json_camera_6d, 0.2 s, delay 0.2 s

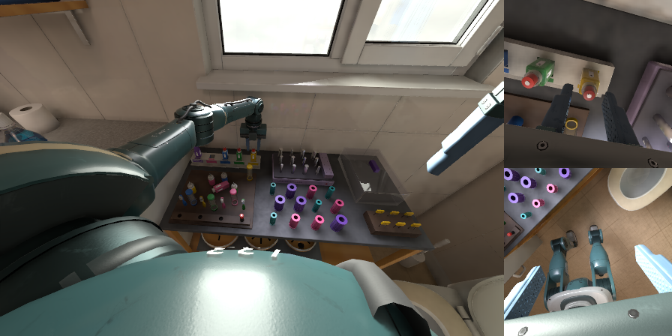R 267 17 171, 0 69 73, 85 39 -36, 110. L 6 -94 791, 0 68 73, 100 5 -5, 37. Base. Head 32 47. Camera 604, 0 -68 -73
{"right": {"position": [0.267, 0.017, 0.171], "rotation": [0.529, -0.618, 0.581, 0.848, 0.386, -0.363], "gripper": 0.110}, "left": {"position": [0.006, -0.094, 0.791], "rotation": [0.072, -0.730, 0.680, 0.997, 0.054, -0.048], "gripper": 0.037}, "base": [0.000, 0.000, 0.000], "head": [0.558, 0.816]}

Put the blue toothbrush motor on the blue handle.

{"right": {"position": [0.267, 0.017, 0.171], "rotation": [0.529, -0.618, 0.581, 0.848, 0.386, -0.363], "gripper": 0.110}, "left": {"position": [-0.034, -0.086, 0.745], "rotation": [-0.023, -0.733, 0.679, 1.000, -0.014, 0.019], "gripper": 0.037}, "base": [0.000, 0.000, 0.000], "head": [0.557, 0.816]}
